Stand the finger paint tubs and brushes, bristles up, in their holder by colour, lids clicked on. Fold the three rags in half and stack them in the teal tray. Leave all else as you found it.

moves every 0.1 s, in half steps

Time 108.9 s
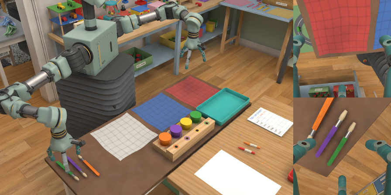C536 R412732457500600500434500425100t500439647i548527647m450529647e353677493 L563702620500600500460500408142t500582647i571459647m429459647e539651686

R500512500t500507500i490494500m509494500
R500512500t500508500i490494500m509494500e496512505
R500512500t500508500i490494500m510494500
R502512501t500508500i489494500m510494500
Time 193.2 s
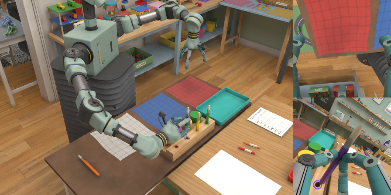C536 R543709491572500569569500428007t500483646i505506644m494506643e442682480 L563702620500600500460500408142t500582647i571459647m429459647e539651686

R523528525
R515518516
R508510509500500500500
hold
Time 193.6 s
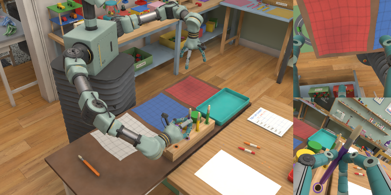C536 R545712494572500569569499428007t500483646i505506644m494506643e445684482 L563702620500600500460500408142t500582647i571459647m429459647e539651686

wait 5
R500500503
hold
hold
hold
R502506501
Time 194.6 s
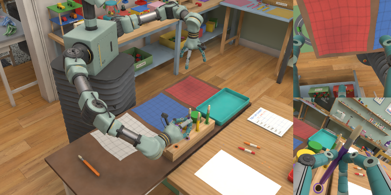C536 R545712494572500569569499428007t500483646i505506644m494506643e445685482 L563702620500600500460500408142t500582647i571459647m429459647e539651686

R502512501498500499500
R502516501
R503516503500500497500
R503516503
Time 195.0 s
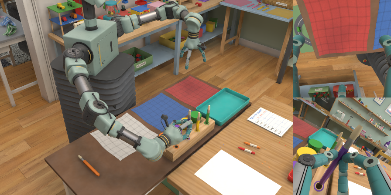C536 R545714494572499569569498428007t500483646i505506644m494506643e445686482 L563702620500600500460500408142t500582647i571459647m429459647e539651686

R502516501
R502510501
hold
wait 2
R500502503
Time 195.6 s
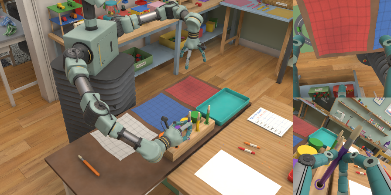C536 R545716494572499569569498428007t500483646i505506644m494506643e446688483 L563702620500600500460500408142t500582647i571459647m429459647e539651686

R497504503
R497508503
R499508502
R500508503
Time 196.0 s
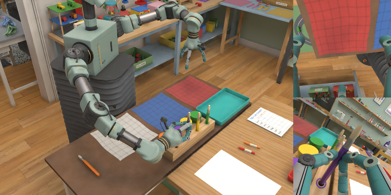C536 R545717494572499569569498428007t500483646i505506644m494506643e446688483 L563702620500600500460500408142t500582647i571459647m429459647e539651686

R500508503
R500508503
R502508501
R503508503
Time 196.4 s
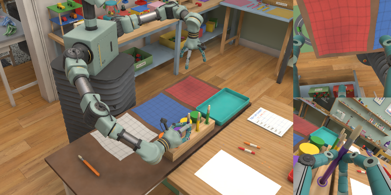C536 R545719494572499569569498428007t500483646i505506644m494506643e446689483 L563702620500600500460500408142t500582647i571459647m429459647e539651686

R503508503
hold
hold
R500500503
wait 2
R500504503
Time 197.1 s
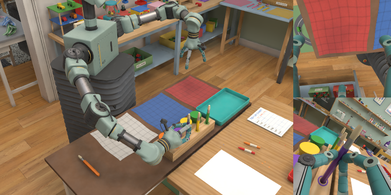C536 R545720494572499569569498428007t500483646i505506644m494506643e447690484 L563702620500600500460500408142t500582647i571459647m429459647e539651686

R502508501
R502514501
R502514501
R500514503
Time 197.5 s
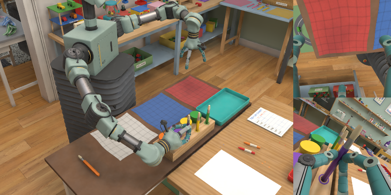C536 R545721494572499569569498428007t500483646i505506644m494506643e447691485 L563702620500600500460500408142t500582647i571459647m429459647e539651686

R500514503
R502514504
R502514504
R502512504
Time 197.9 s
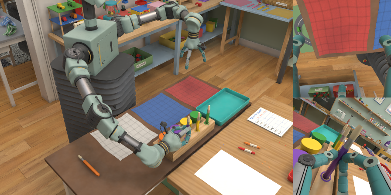C536 R545724494572499569569498428007t500483646i505506644m494506643e448693485 L563702620500600500460500408142t500582647i571459647m429459647e539651686

R500512503
R502508501
hold
hold
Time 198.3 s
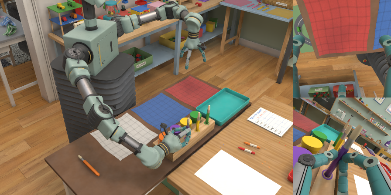C536 R545725494572499569569498428007t500483646i505506644m494506643e449694486 L563702620500600500460500408142t500582647i571459647m429459647e539651686

R500500503
hold
Rt500517491
Rt500511494i493493494m507494494
Rt500501498i506500500m495501500
Rt500494500i515506503m486506503
Rt500493501i517506504m485506504
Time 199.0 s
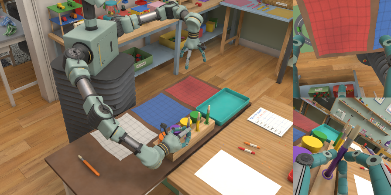C536 R545726494572499569569498428019t500479646i513509645m486509645e449694486 L563702620500600500460500408142t500582647i571459647m429459647e539651686

Rt500494501i514506503m487505503
Ri506503501m495502501
Rt500499500i501501500
Rt500501500
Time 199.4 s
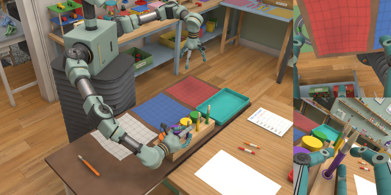C536 R545726494572499569569498428034t500475647i522513647m478512647e449694486 L563702620500600500460500408142t500582647i571459647m429459647e539651686

Rt500501500
hold
hold
hold
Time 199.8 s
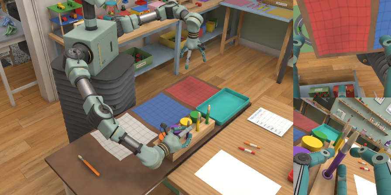C536 R545726494572499569569498428033t500476647i522513647m478512647e449694486 L563702620500600500460500408142t500582647i571459647m429459647e539651686

hold
R486494488
R471488475
R458466460
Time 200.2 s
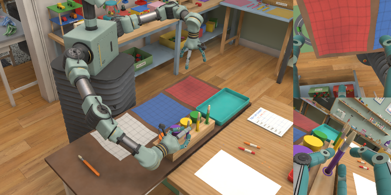C536 R543725492572499569569498428033t500476647i522513647m478512647e447694485 L563703620500600500460500408142t500582647i571459647m429459647e539651686

R455448461504500501500
R459448465512504508500
R463464473519510514500
R466482478525514520500
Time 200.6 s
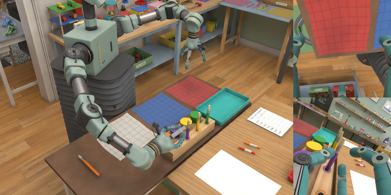C536 R535717485575498566566507426033t500476647i522513647m478512647e439688480 L563702620500600500460500408142t500582647i571459647m429459647e539651686

R467490480530516521500
R469494481533516523500
R469494481533516523500
R470494482531516525500
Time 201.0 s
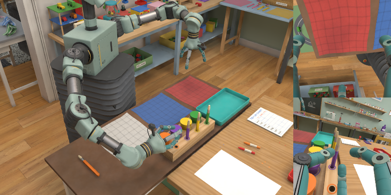C536 R530716481580496559558527423033t500476647i522513647m478512647e428685477 L563702620500600500460500408142t500582647i571459647m429459647e539651686

R470494482530518523500
R470494482531518522500
R468496482531518522500
R468496482531518522500
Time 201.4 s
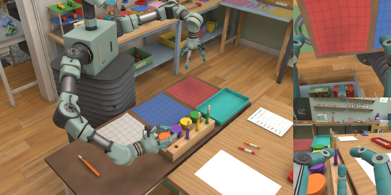C536 R524715477587498549543550425033t500476647i522513647m478512647e418682474 L563702620500600500460500408142t500582647i571459647m429459647e539651686

R469496484531518522500
R471496485531520522500
R471496485531520522500
R469494484530520521500
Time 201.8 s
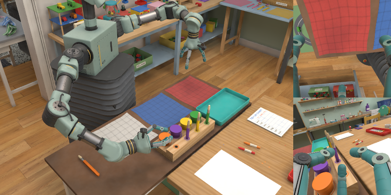C536 R519714474592501539529566431033t500476647i522513647m478512647e409679474 L563702620500600500460500408142t500582647i571459647m429459647e539651686

R468494485531520519500
R468496485531520519500
R469496487531520519500
R469496487531520519500
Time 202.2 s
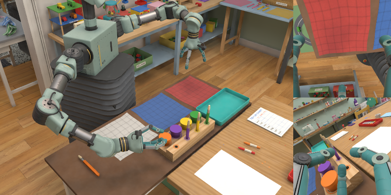C536 R513713471596505529513581442033t500476647i522513647m478512647e399676474 L563702620500600500460500408142t500582647i571459647m429459647e539651686

R468496488531520519500
R468496488531522519500
R468496488532522518500
R468496488532522518500
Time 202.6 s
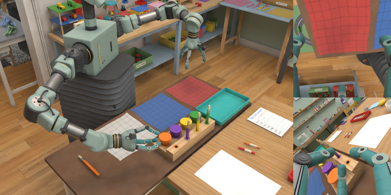C536 R507713468598512517495592460033t500476647i522513647m478512647e390674475 L563702620500600500460500408142t500582647i571459647m429459647e539651686

R469496489532522518500
R469496489531524516500
R468498491531524516500
R468498491531524516500
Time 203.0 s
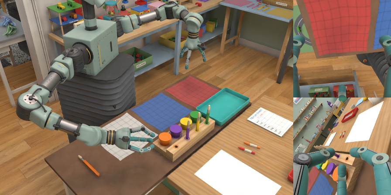C536 R501713465598520506482596480033t500476647i522513647m478512647e382673477 L563702620500600500460500408142t500582647i571459647m429459647e539651686

R467498492531524516500
R468498494531524516500
R468500494531524516500
R470500495529524515500
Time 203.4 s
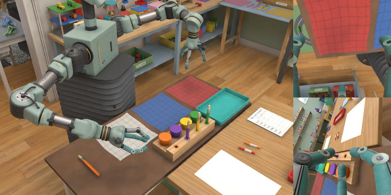C536 R495712464596527497473596499033t500476647i522513647m478512647e375672479 L563702620500600500460500408142t500582647i571459647m429459647e539651686

R473500495528524514500
R470498495526524512500
R470500495529524512500
R467500495529526512500e477470512 Le501496493
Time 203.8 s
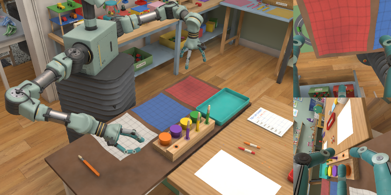C536 R489712462592537488466592522033t500476647i522513647m478512647e371669481 L563702620500600500460500408142t500582647i571459647m429459647e539651686

R467502498531526513500e480472511
R466502500531528513500e478472513
R467502501529528512500
R466502500529528512500
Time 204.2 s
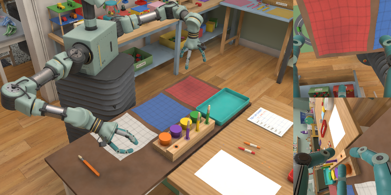C536 R482713461587546481466583543033t500476647i522513647m478512647e367664483 L563703620500600500460500408142t500582647i571459647m429459647e539651686

R467502501529528512500
R466502500529528512500
R469502502529528512500
R469502502528530511500
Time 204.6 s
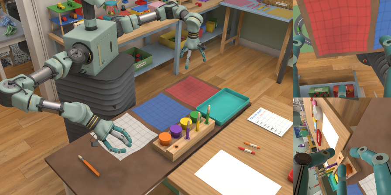C536 R477713460580554476469573560033t500476647i522513647m478512647e364662485 L563702620500600500460500408142t500582647i571459647m429459647e539651686

R468502504528530511500
R468504504528530511500e489480509
R468504504528530511500
R468504504526530512500
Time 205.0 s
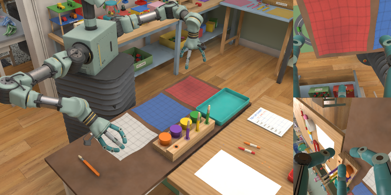C536 R470714460571564472478558578033t500476647i522513647m478512647e362659487 L563702620500600500460500408142t500582647i571459647m429459647e539651686

R469504505526532512500
R469504508526532512500
R469504508526532512500
R469504508526532512500
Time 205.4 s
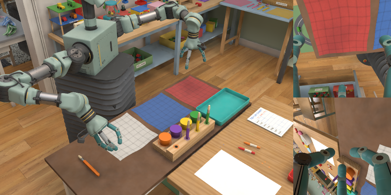C536 R463715461561574470491544589033t500476647i522513647m478512647e361658487 L563702620500600500460500408142t500582647i571459647m429459647e539651686

R471504506525532511500
R469506508525532511500
R469506508525532511500
R471506509526532512500
